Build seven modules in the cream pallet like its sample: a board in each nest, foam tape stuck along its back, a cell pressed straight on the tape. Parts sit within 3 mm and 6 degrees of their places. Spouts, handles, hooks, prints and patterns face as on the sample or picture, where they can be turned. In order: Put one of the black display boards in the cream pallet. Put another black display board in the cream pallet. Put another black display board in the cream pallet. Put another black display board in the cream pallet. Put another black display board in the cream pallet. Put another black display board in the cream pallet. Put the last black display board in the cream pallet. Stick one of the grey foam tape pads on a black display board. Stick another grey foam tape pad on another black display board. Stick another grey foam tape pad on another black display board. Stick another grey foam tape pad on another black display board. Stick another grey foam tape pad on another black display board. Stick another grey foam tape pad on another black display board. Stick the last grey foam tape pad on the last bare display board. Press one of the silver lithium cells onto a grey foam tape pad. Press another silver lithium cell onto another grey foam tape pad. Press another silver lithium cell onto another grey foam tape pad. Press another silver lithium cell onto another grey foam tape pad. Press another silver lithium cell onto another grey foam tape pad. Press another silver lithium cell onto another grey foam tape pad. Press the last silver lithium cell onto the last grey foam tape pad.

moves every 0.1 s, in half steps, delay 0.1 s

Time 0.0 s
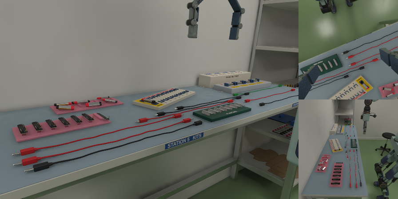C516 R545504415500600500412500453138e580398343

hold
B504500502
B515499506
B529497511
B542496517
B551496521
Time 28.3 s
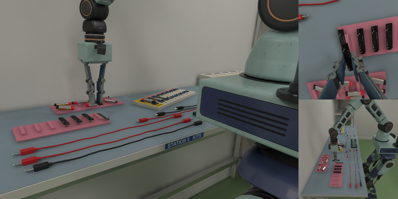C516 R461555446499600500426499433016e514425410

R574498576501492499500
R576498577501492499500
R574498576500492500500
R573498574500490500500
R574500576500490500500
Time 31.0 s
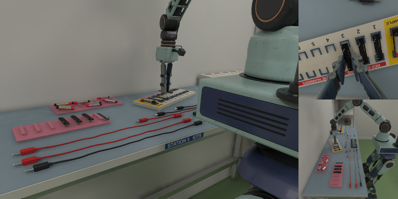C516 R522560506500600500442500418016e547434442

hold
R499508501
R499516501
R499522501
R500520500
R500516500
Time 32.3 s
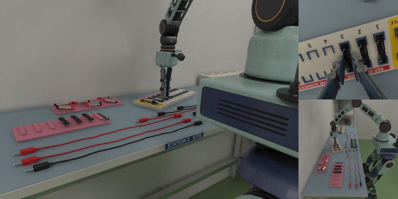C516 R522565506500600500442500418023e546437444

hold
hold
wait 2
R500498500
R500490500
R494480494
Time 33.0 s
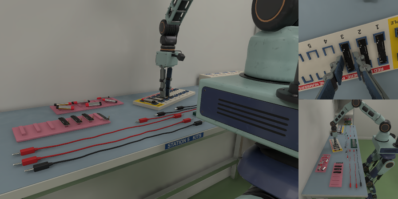C516 R522564506500600500442500418025e546437444

R486470486
R470470471
R454474452500504500500
R441482437500506500500
R433486429500508500500
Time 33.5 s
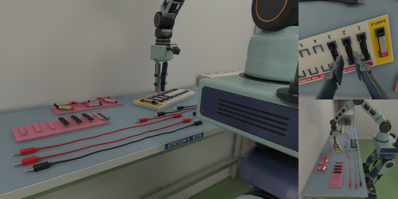C516 R510557495500600501440501420025e541429436

R428488424497508500500
R426490422497508500500
R424494420499508499500
R424494420500510500500
R427496423499510501500
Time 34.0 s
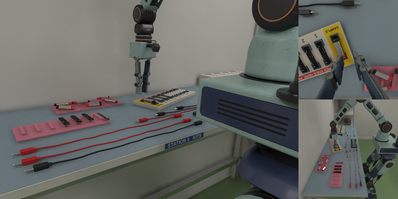C516 R491555475500600501434501425025e530424425

R424496423499510501500
R424498423500510500500
R426500422500510500500
R426500422497508500500
R426500422497508500500
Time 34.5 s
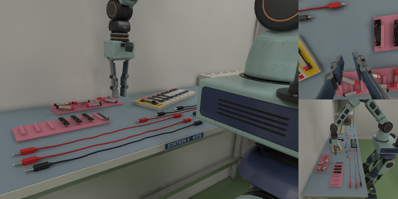C516 R471554454500600500427500431025e519423414

R426500422500510500500
R427502423500510500500
R426504424500508500500
R426506424499508501500
R430506426499508501500
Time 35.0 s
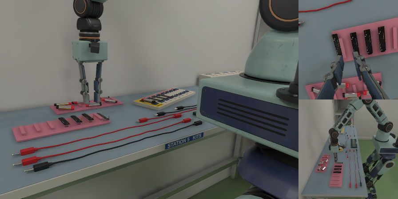C516 R450555434500600500422500438025e508426403

R438506434500506500500
R448508447500504500500
R460510458499504501500
R474512472
R486514486
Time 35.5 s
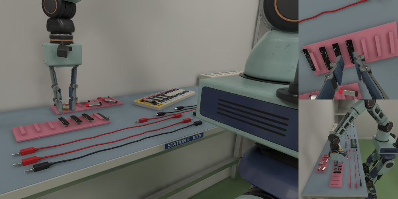C516 R437557420501600500419500441025e500431396

R494512497
hold
hold
hold
R500506500
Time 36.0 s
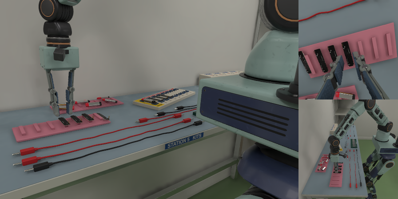C516 R436559420500600500419500441025e499432396

R500512500
R500518500
R500522500
R500520500
R500516500
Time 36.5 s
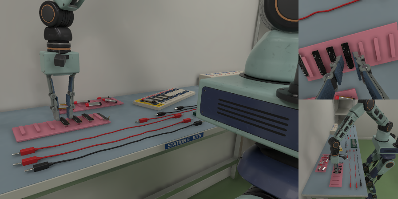C516 R436564420500600500419500441025e498435397

R500510500
R500506500
hold
hold
R500500500501500501486
hold
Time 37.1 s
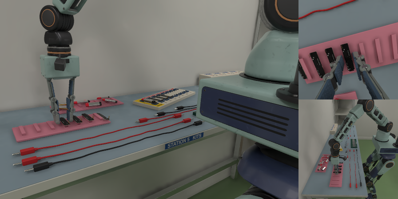C516 R436565420500600500419500441025e497435397

hold
hold
hold
hold
hold
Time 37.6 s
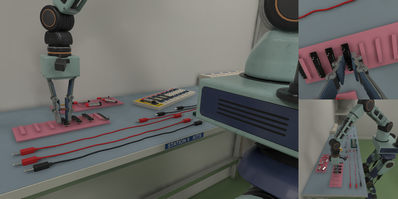C516 R436565420500600500419500441016e497435397

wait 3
R500496500
R500490500
R506480506
R514472514
R529472531499498499500
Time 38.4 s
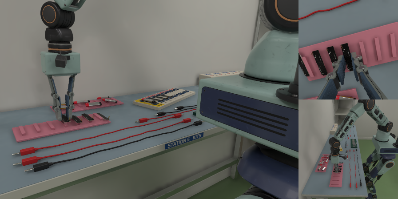C516 R438561421499600500419500441016e499432397

R543478548499496499500
R557484562500494500500
R567486571500494500500
R573490577500494500500
R574492578501492499500
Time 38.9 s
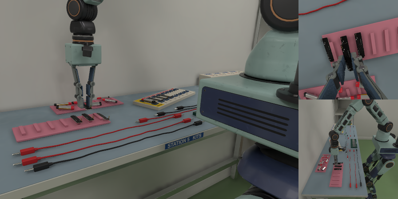C516 R456556440499600500423499437016e509426406

R574494578501492499500
R573494577500492497500
R573496580501492499500
R573496580500492500500
R573498577500492500500
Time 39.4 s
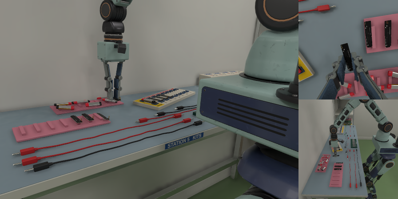C516 R474555459500600500427500431016e521423417

R573498577500490500500
R572500578501490499500
R573500580501492499500
R572500578500492500500
R573500577500492500500
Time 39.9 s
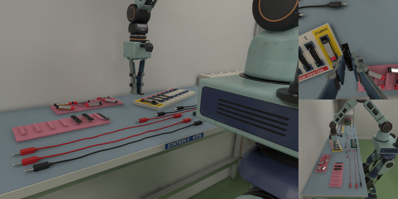C516 R494555480500600500434500425016e532425428

R573502577503492500500
R573504577503492500500
R572504576500492500500
R572506578500492500500
R567506574501494499500
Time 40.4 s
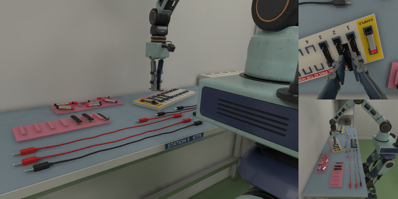C516 R515556501500600500440500420016e543431439

R559506563503494500500
R549508553
R540510542500498500500
R526512528500498500500
R511514514
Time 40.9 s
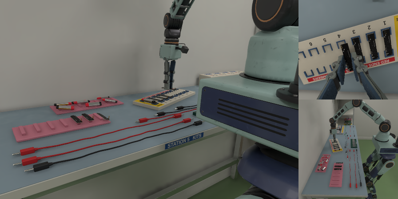C516 R527558514500600500442499418016e550438446

R503510506
hold
hold
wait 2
R501508499
R501516499
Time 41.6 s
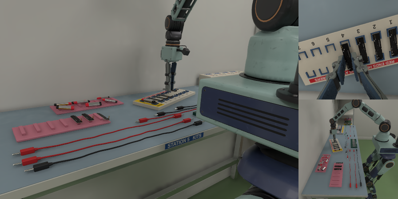C516 R527560515500600500443500418016e550439446

R500522500
R499520499
R499516499
R500510500
hold
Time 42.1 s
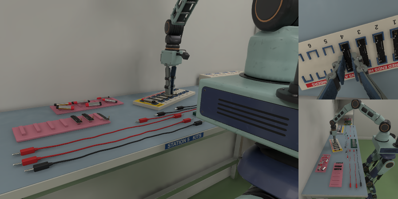C516 R527565514500600500443500418016e549441448

hold
R500502500
hold
R500502500500500500510
R500502500500500500509
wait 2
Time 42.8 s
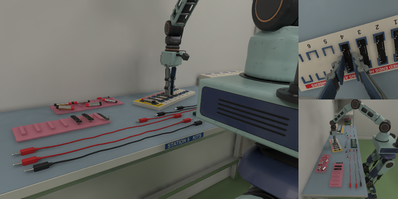C516 R527565514500600500442500418025e549442448

hold
hold
R500500500
R500494500
R499486499
R491474492
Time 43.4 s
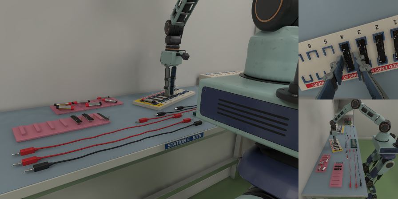C516 R527563514500600500442500418025e549441447

R481468479
R463470461500502500500
R447478443499504499500
R434484430499506499500
R430488423500508500500
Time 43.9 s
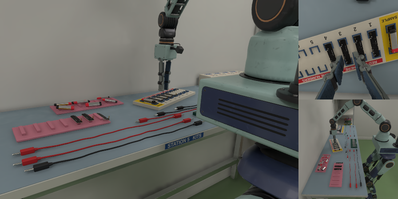C516 R516557502500600500440500420025e544432439

R427490420500508500500
R427490417500508500500
R428494422497510500500
R427496420497510500500
R427496420499510501500
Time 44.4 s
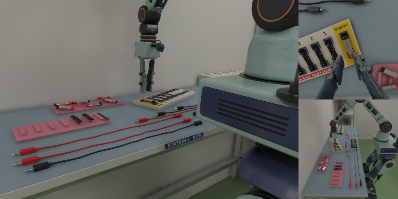C516 R496554481500600500433500425025e533425428

R427496417500510500500
R428498422500510500500
R427500420499510501500
R427500420497510500500
R427500420499508499500
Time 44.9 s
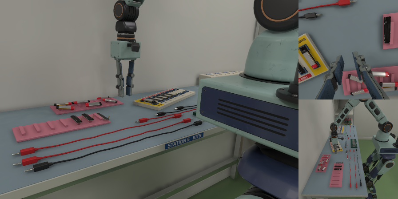C516 R474554457500600500426500433025e522422416

R427502420500508500500
R426502419499510501500
R428504422499508501500
R430506423500508500500
R436506429500508500500
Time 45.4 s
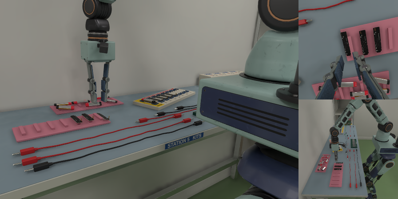C516 R454555435500600500421500439025e510424405

R444508437
R457510452499504501500
R466512464
R479512479
R491512492
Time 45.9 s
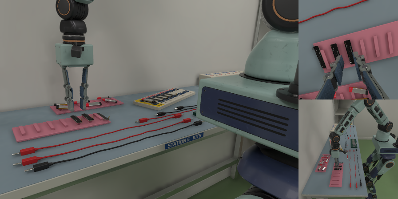C516 R444558425500600500419500441025e504428399

R499506499
R500502500
hold
hold
R500506500
R500514500
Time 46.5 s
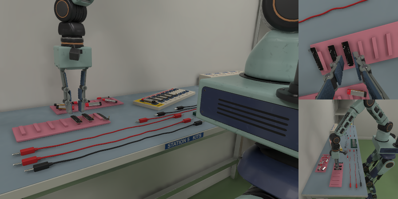C516 R444559425500600500419500441025e503429399

R500520500
R500522500
R500520500
R500516500
R500510500
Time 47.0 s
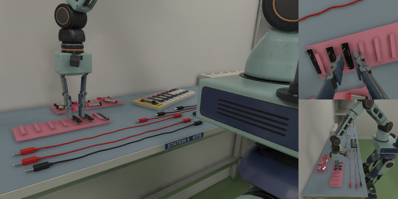C516 R444564425500600500419500441025e501432400

R500506500
hold
hold
R500500500500500500487
hold
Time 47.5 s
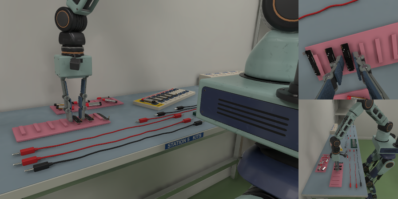C516 R444565425500600500419500441023e501432400

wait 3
R500500500500500500495
hold
R500494500
R501484501
R510474510
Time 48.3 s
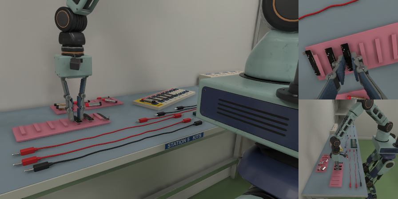C516 R444563425500600500419500441016e501431400

R521472521
R536474541500498500500
R550480557500496500500
R560484570500494500500
R569490576501494499500
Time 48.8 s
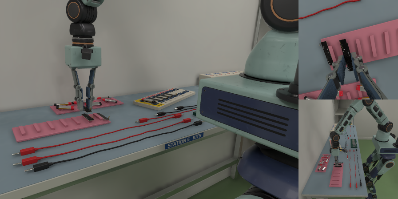C516 R455557437499600500421499439016e510426406

R572492578501492499500
R572492578499492499500
R570494580499492499500
R573496583501492499500
R572496581503492500500
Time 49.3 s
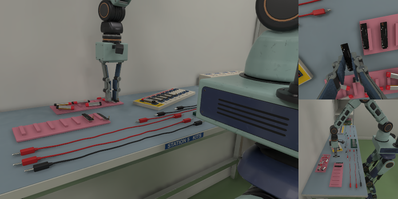C516 R475555459500600500426500433016e521423417

R570496580500492500500
R570498580500490500500
R570500580501490499500
R572498581501492499500
R573500580500492500500
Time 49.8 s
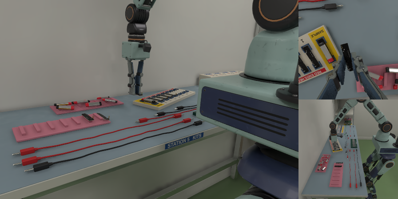C516 R493555478500600500431500427016e532425428

R570502580501492501500
R572502581503492500500
R570502580501492499500
R570502580500492500500
R570504580500492500500
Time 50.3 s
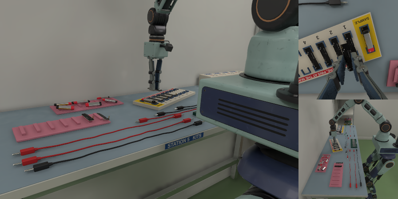C516 R515555502500600499438500422016e543431439

R570506577503492500500
R562508569503494500500
R554508562501496499500
R544510549500496500500
R533512538
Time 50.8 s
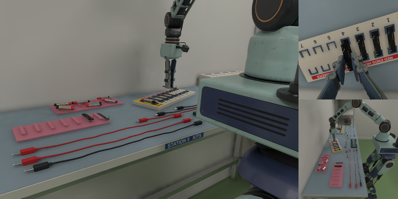C516 R530557519500600500442500419016e552441448

R519512521
R506512508
R501508501
hold
hold
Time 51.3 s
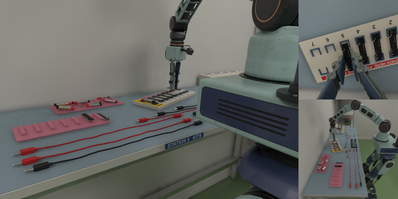C516 R533560522500600500442500418016e553444450

hold
hold
R500508500500498500500
R500516500
R500522500
R499520501
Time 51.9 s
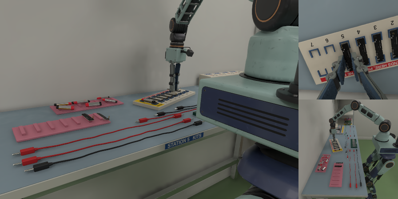C516 R533563522500600500443500418016e553446451

R500516500
R500510500
hold
hold
R500502500500500500510
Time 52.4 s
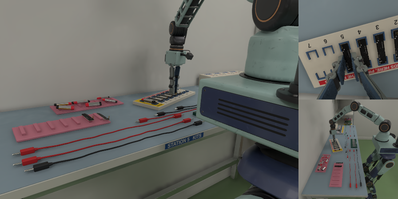C516 R533565522500600500443500418016e552447451

R500502500500500500509
hold
hold
hold
hold
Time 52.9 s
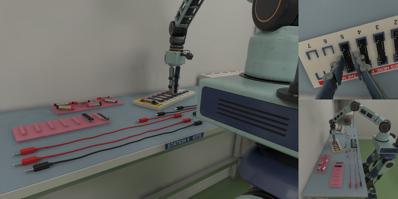C516 R533565522500600500443500418026e552447451

R500496500
R500490500
R496480496
R487470485500502500500
R471468466
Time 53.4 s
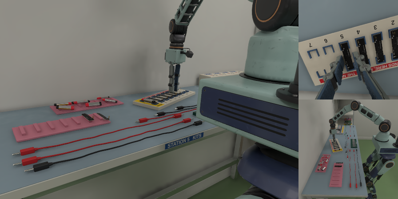C516 R532561521500600500443500418025e552444449

R454474450500504500500
R441482434500506500500
R434486424500506500500
R431488419500508500500
R430492417499510499500
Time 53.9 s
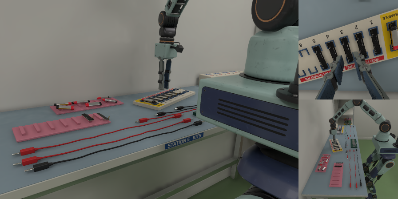C516 R516556503500600501438501421025e544431439

R427494417497508500500
R428494419499508501500
R430494417499510501500
R428496416499510499500
R427498417499510499500
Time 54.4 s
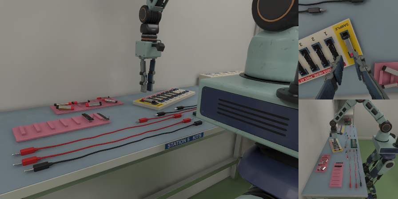C516 R496554481500600501431500427025e533424427

R430500420500510500500
R430500417499510501500
R428500416499510501500
R428500419500508500500
R428502416499508499500
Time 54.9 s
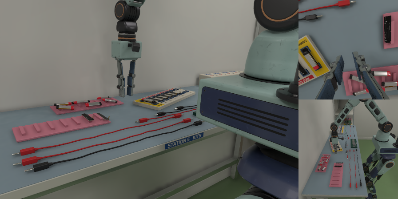C516 R475554457500600501425501434025e522422416

R430504417497508500500
R430504420499508501500
R434506424500508500500
R440508430500508500500
R450510443
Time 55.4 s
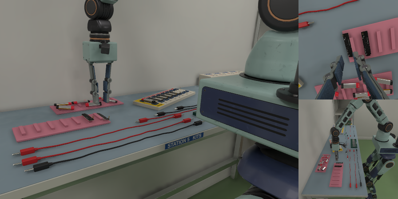C516 R458556438501600500420501440025e511424405

R461510457499504501500
R473510471
R487514485
R496512496
hold
